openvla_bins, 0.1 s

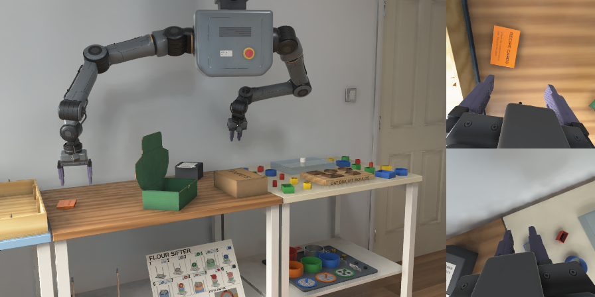R 64 -56 2365, -10 73 67, 97 -8 23, 30. L -578 127 1748, -3 93 36, 98 -5 21, 94. Base. Camera 515, -2 -99 -16

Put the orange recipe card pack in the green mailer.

128 128 128 128 128 128 82 114 132 139 128 128 128 254 128 128 128
